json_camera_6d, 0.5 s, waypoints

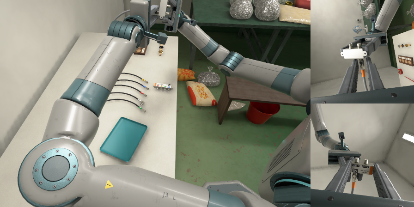R 33 -336 676, -30 26 -92, 16 -94 -31, 54. L -2 -322 676, 30 -60 75, -5 77 64, 21. Camera 1584, 0 -65 -76
{"right": {"position": [0.033, -0.336, 0.676], "rotation": [0.940, 0.240, -0.242, 0.158, -0.936, -0.314], "gripper": 0.054}, "left": {"position": [-0.002, -0.322, 0.676], "rotation": [0.954, 0.228, -0.195, -0.054, 0.770, 0.636], "gripper": 0.021}}

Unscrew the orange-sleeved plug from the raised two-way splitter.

{"right": {"position": [0.033, -0.336, 0.673], "rotation": [0.939, 0.243, -0.242, 0.127, -0.902, -0.413], "gripper": 0.044}, "left": {"position": [-0.001, -0.321, 0.676], "rotation": [0.954, 0.225, -0.200, -0.078, 0.826, 0.558], "gripper": 0.000}}
